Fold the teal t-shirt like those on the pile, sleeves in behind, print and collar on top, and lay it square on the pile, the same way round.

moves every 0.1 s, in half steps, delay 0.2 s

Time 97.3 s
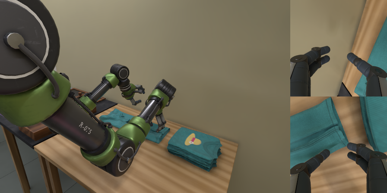C523 R515620441510599510567500426037t500472645i512526647m488527647e479586351 L495600491551552568483584449037t500527645i512473646m488473647e410597414

R500504500 L500512500482468488500
R500504498500498500500 L500512500482470488500
R500504498 L504512498482470488500
R500506498 L504512500482470488500
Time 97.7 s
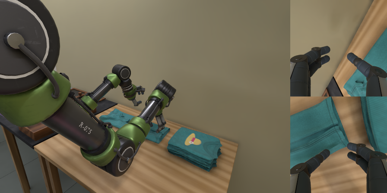C523 R515620441510599510567500426037t500472645i512526647m488527647e479586351 L495602491542556571498579439037t500527645i512473646m488473647e412597415

R500506498 L506514498482470488500
R498506498500498500500 L508514498482470490500
R498506498 L510518496480470490500
R498508498 L510516494480470490500
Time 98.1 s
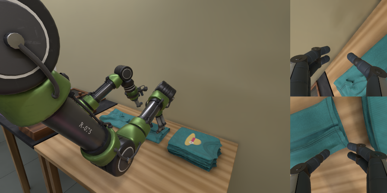C523 R516622441510599510568500427037t500472645i512526647m488527647e479586351 L495604491534561572514572432037t500527645i512473646m488473647e413596415

R500508498 L512518494480470490500
R500508498500498500500 L514518492480470490500
R500506500 L516518492480470490500
R500506500 L516518490478470492500
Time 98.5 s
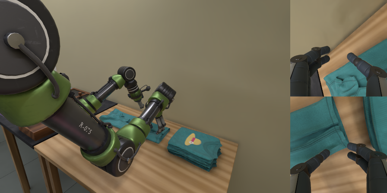C523 R515623441510599509569500427037t500472645i512526647m488527647e479586350 L497608491525568569530563428037t500527645i512473646m488473647e415596417

R500506500500498500500 L518518488478470492500
R498506498 L520518486478470492500
R498506498 L522520484478472492500
R498506498 L524520484478472492500
